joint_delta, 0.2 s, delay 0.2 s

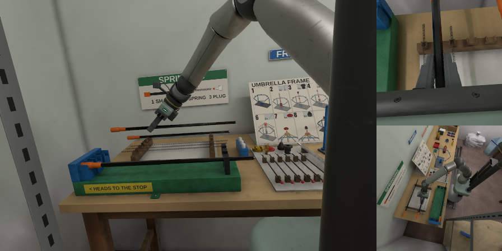R joints -38 37 1 87 58 41 86, 488 520 124, -2 71 -71, 100 4 1, 12. Torso joints 379. Camera -229 264 289, 96 15 -22, 13 -99 -9

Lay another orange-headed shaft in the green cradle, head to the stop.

R483383566709587391425488
